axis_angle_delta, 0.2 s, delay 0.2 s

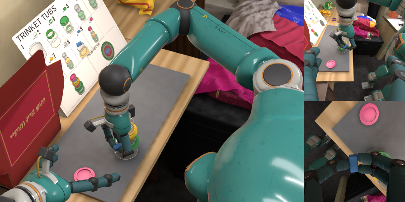R 399 -122 134, 0 1 -100, 75 -66 -1, 10, tips 0 -15 129, 12 12 130, -12 13 130. L 394 78 305, -18 -89 -43, -98 16 7, 126, tips 0 75 145, 12 -74 147, -12 -74 147. Base. Camera 80 581 1048, 22 -68 -70, -95 -32 1

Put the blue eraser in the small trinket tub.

right position: 0.2 -8.2 2.4; rotation: 0.04 -0.06 -1.00 3.3; gripper: 0.0; thumb: 0.0 0.4 -0.2; index: 0.0 -0.4 -0.2; middle: 0.0 -0.3 -0.1
left position: 0.0 0.0 -0.1; rotation: 0.72 0.70 0.03 0.1
base: 0.0 0.0 0.0
